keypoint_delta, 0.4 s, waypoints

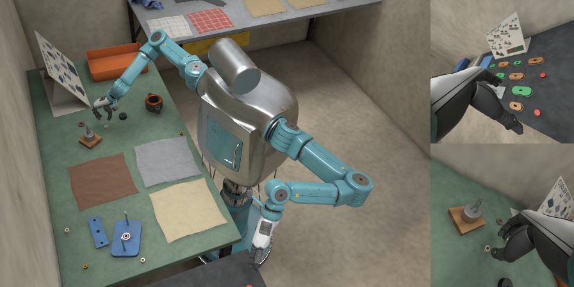R -496 1427 1482, 0 100 0, -97 0 22, 32, tips 15 24 124, 21 70 125, 4 72 125. L 179 1229 670, 0 100 0, 31 0 95, 96, tips 15 12 123, 21 -106 124, 4 -106 125. Base. Camera 1512, 2 73 68, 100 -3 0

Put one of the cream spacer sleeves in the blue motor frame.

R499544500496500501504500499t500500500i500501500m500498500 B500500500
